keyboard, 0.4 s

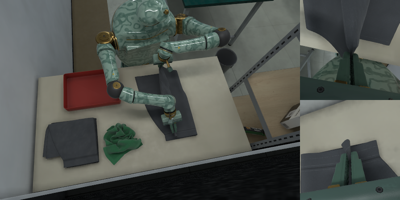R 208 1074 238, 27 76 -60, -96 15 -24, 7. L 119 959 623, -4 98 18, -98 0 -19, 4. Base. Camera 1136, 5 93 37, 100 -6 0

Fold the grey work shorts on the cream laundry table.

R> a7 f19 s3 i2 q2 l4 x2 L> a20 f25 s4 i3 j1 x4
